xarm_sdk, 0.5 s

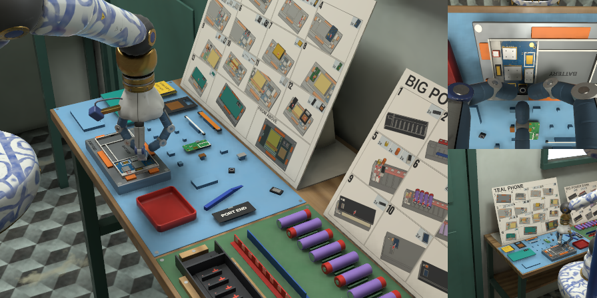R 422 -76 43, 1 0 -100, 50 86 1, 16, tips 0 -16 133, 14 8 133, -14 8 133. Base. Camera 40 -1073 717, 42 74 -53, 87 -49 0
arm.set_servo_cartesian([421.5, -76.2, 42.8, 179.7, 0.2, 149.9])
arm.set_gripper_position(97)
arm.move_thumb(0.0, -15.9, 132.7)
arm.move_index(14.1, 8.2, 132.8)
arm.move_middle(-13.9, 8.1, 132.8)
base.move(0.0, 0.0, 0.0)

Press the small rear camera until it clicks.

arm.set_servo_cartesian([423.1, -75.8, 35.5, 179.7, -0.3, 149.9])
arm.set_gripper_position(0)
arm.move_thumb(0.0, -7.4, 129.8)
arm.move_index(4.6, 2.4, 128.5)
arm.move_middle(-4.2, 2.3, 128.4)
